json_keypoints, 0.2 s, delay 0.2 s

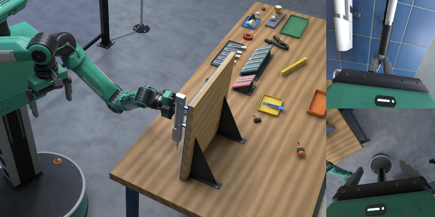R 589 -97 482, 0 0 -100, 0 -100 0, 110. L 727 425 245, 92 39 0, 0 0 100, 17. Base. Camera 1503 -550 1324, -52 55 -65, 69 72 5
{"right": {"points": [589.3, -96.9, 601.9, 589.1, -31.9, 481.9, 589.1, -161.9, 481.9]}, "left": {"points": [616.4, 377.9, 244.3, 726.9, 424.5, 263.3, 727.0, 424.7, 226.4]}, "base": [0.0, 0.0, 0.000]}

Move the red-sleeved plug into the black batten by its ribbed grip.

{"right": {"points": [589.1, -96.3, 602.1, 588.9, -31.4, 482.1, 588.8, -161.4, 482.2]}, "left": {"points": [615.0, 384.5, 245.4, 724.5, 433.5, 255.8, 724.5, 433.6, 235.8]}}
